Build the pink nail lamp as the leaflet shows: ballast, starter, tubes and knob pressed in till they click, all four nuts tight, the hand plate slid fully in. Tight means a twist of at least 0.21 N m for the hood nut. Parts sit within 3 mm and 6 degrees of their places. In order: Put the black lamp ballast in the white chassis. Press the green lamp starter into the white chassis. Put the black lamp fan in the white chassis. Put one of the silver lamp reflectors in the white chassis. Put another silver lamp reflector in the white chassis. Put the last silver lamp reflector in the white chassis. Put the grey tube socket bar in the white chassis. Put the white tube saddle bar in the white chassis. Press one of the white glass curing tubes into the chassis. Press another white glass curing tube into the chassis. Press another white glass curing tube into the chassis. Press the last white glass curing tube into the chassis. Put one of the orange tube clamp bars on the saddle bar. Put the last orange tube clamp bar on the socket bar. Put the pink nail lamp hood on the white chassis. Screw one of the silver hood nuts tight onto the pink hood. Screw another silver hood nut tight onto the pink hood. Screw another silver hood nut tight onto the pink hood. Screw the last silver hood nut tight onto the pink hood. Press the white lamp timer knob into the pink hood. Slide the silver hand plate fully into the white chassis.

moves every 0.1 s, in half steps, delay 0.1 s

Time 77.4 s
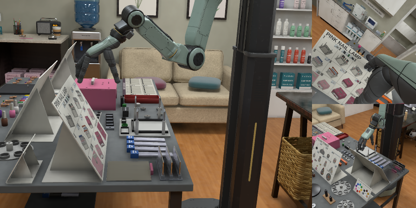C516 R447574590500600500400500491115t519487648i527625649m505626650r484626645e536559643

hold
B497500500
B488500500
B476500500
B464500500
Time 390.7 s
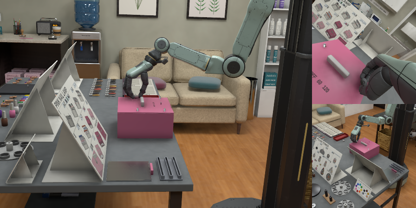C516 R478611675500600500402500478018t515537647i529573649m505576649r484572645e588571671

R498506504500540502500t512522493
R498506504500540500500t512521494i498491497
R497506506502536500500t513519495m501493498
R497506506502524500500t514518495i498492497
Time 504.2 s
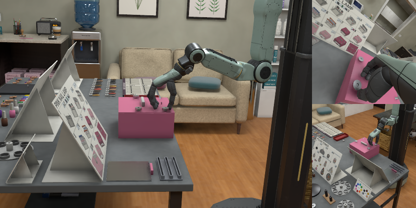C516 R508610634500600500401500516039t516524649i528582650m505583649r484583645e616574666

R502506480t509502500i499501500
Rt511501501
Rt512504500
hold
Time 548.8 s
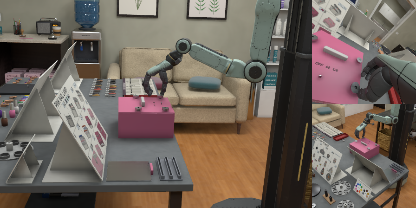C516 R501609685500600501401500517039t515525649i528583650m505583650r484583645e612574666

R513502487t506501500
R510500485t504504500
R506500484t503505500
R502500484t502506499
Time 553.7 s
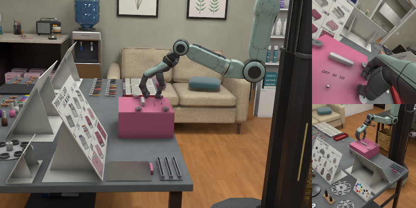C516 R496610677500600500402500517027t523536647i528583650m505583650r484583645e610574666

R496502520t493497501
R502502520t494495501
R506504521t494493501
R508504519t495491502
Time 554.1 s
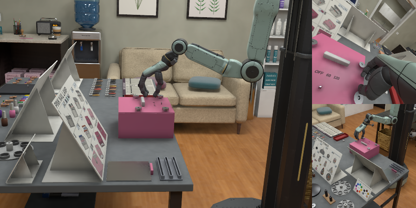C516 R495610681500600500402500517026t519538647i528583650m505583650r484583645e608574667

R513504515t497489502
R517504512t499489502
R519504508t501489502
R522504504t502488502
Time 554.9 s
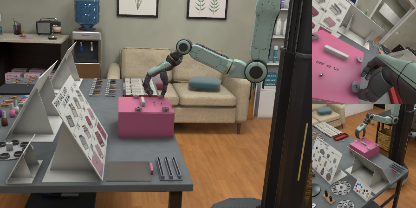C516 R501610684500600501401500517040t515523649i528583650m505583650r484583645e613574666

R511500487t505502500
R509500487t504504500
R506502484t503506499
R502502484t502507499
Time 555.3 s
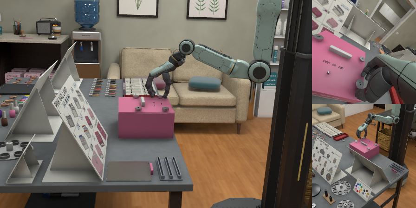C516 R504610682500600501401500517041t521523649i528583650m505583650r484583645e616574665

Rt501507499
R498500498t499505499i500497499m500499499r500497500
Rt499509498i500495499m500497499r500494500
Rt499512498i500493499m500497499
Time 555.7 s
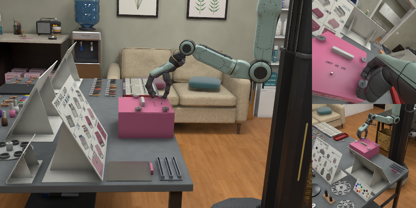C516 R504610680500600501401500517036t521526649i528581650m505582649r484582645e617574665

R496500500t500512498
R492500495t499503500i500505501m500502501r500505500
R489500489
R485500487
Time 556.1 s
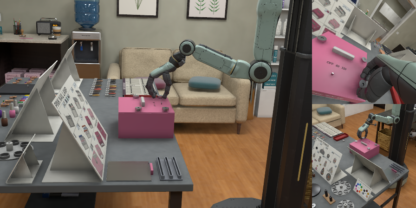C516 R504610679500600500401500517034t518526649i528579650m505581649r484580645e616574665

R485500488t502506500
R483500492
R480500494t502509499
R480502500t501511499
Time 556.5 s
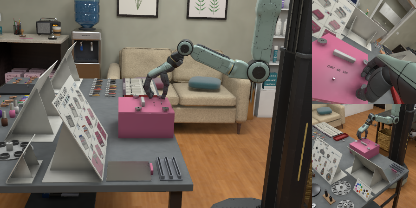C516 R501610676500600500401500517039t520524650i528583650m505582650r484583645e614574665

R480502504t500511498
R481502508t498512498
R485502513t496509498
R488500517t495505499
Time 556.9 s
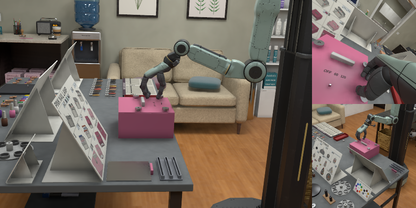C516 R497610677500600500401500517029t524534648i527582650m505582650r484583645e611574666

R492500519t494501499
R496502520t493498500
R500502518t494495501
R504502518t495493501
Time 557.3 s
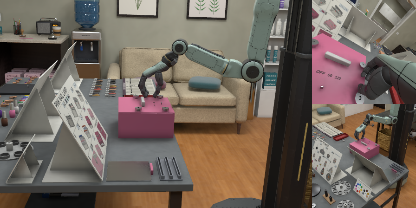C516 R495610680500600500401500517024t520539647i528583650m505582650r484583645e608574666

R508504517t496491502
R513504515t497489502
R515504511t499489502
R519504508t501489502
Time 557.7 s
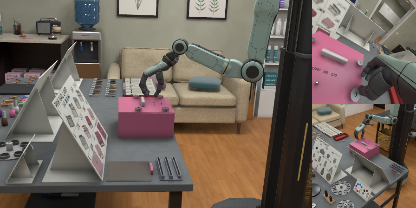C516 R496610684500600500401500517027t516536648i528583650m505582650r484583645e609574667

R522504504t502488502
R520504500t504488501
R518502496t505490501
R517502492t505494500
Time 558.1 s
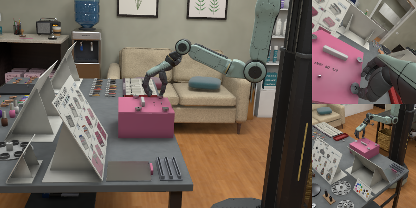C516 R500610685500600501401500517037t515526649i528583650m505582650r484583645e612574666

R515502489t506498501
R513502485t506500500
R510502485t504503500
R506502484t503505500
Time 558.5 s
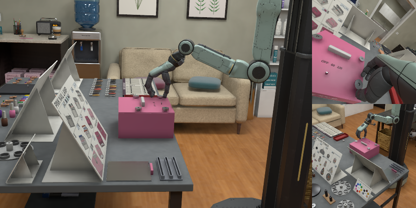C516 R503610682500600501401500517041t520522649i528583650m505582650r484583645e615574665

R502502484t503505500
R496502483t502506500
R492504483t502506499
R489504485t501507499
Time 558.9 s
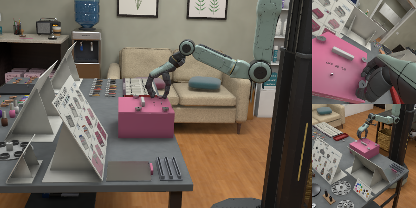C516 R504610679500600501401500517038t521525649i527583650m505582650r484583645e616574665

R487504489
R483504492t501508499
R480504496t501509499i499500500
R480504500t500510499
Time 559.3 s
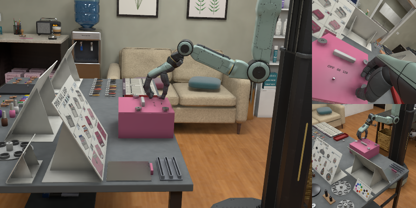C516 R501610676500600500401500517038t521525649i527582650m505582650r484583645e614574665

R480504504t499511498
R481504508t497510498i500501500
R483504512t495508498
R486502517i501503500
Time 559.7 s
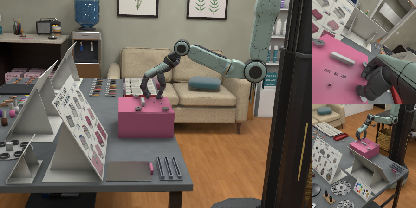C516 R497610677500600500401500517028t524534648i527580649m505582650r484583645e611574666

R490502519t493501500m500501500
R496502520t493498500i501503500
R500502520t494495501i500501501
R504504518t495493501
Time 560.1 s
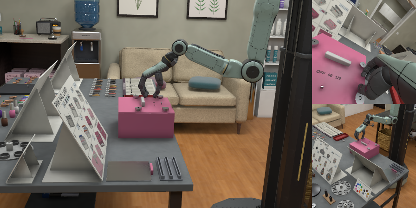C516 R495610680500600500401500517025t520539647i528584650m505583650r484583645e608574666

R508504517t496491502i500499500
R513504515t497489502i500499500
R517504514t498488502
R519504510t500487502
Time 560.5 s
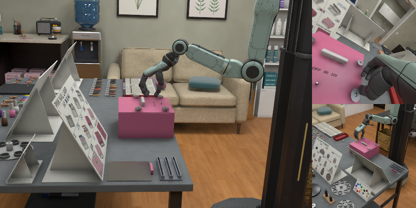C516 R496610684500600500401500517027t516537647i528583650m505583650r484583645e609574667

R520504504t501487502
R520504498t503488502
R520504496t505490501
R519504492t507492501
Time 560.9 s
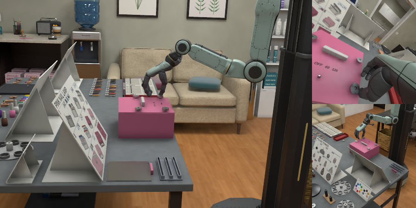C516 R500610685500600501401500517036t514527649i528583650m505583650r484583645e612574666

R515504489t507496501
R511504487t506500500
R510504485t505502500
R506504484t504504500
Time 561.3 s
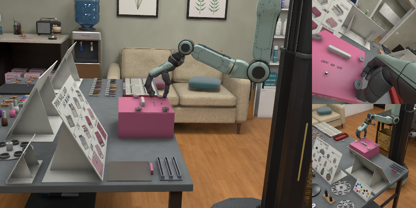C516 R503610682500600501401500517041t519522649i528583650m505583650r484583645e615574665

R502504484t503505500
R501504488t502505500
Rt502506499
Rt502507499
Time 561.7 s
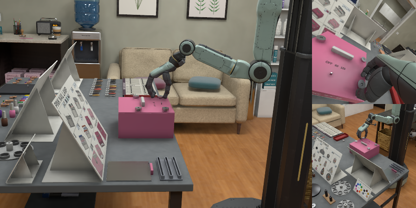C516 R504610680500600501401500517039t520525649i527583650m505583650r484583645e616574665

Rt502507499
Rt502508499i499499499
Rt502509499
R495504493t502509499
R489504487t502509499i500501500
R485504487t503510499i501501501
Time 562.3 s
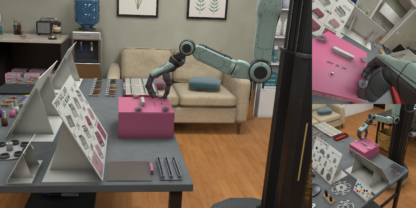C516 R504610679501600500401501517037t518526649i526582649m505583650r484583645e616574665

R483504488t504511499
R481504492t503511498
R478504494t502512498
R478504500t502514498
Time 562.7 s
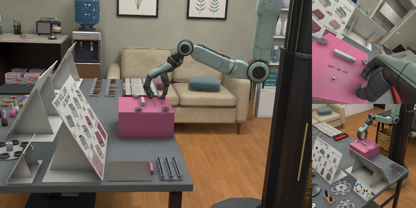C516 R502610676501600500401501517038t521525649i527582650m505583650r484583645e614574665

R478504504t500514497
R481504508t497507498
R485504513t495503499i500503500
R490504515t497497501
